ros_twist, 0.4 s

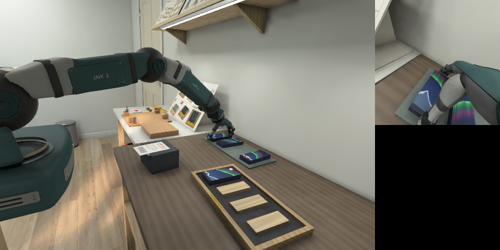R 794 303 22, 4 29 -96, 100 1 5, 96, tips 16 -22 118, 21 111 121, 5 109 124. Base. Camera 206 -468 381, 44 85 -30, 89 -45 3

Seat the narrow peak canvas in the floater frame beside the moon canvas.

twist: {linear: {x: -0.008, y: -0.014, z: 0.042}, angular: {x: -0.01, y: 0.00, z: 0.00}}
gripper: {position: 0.096}
thumb: {thumb_x: 0.000, thumb_y: 0.000, thumb_z: 0.000}
index: {index_x: 0.000, index_y: 0.000, index_z: 0.000}
middle: {middle_x: 0.001, middle_y: -0.003, middle_z: 0.000}
cmd_vel: {linear: {x: 0.000, y: 0.000}, angular: {z: 0.000}}
